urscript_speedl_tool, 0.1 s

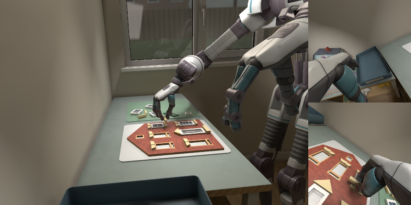R 36 345 996, -2 100 0, -99 -2 -15, 5, tips 21 44 153, 30 70 155, 6 70 155. L 200 132 375, 0 100 0, 95 0 30, 119, tips 21 13 152, 30 -130 154, 6 -130 154. Base. Camera 418, -1 26 96, 100 5 0

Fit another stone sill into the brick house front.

speedl(in_tool([0.208, 0.002, 0.015, -0.06, -0.03, -0.08]), a=5) # right
rq_move(255) # right
set_thumb([0.000, 0.000, 0.000]) # right
set_index([0.000, 0.000, 0.000]) # right
set_middle([0.000, 0.000, 0.000]) # right
speedl(in_tool([0.000, 0.000, 0.000, 0.00, 0.00, 0.00]), a=5) # left
rq_move(0) # left
set_thumb([0.000, 0.000, 0.000]) # left
set_index([0.000, 0.000, 0.000]) # left
set_middle([0.000, 0.000, 0.000]) # left
set_base([0.000, 0.000, 0.00])
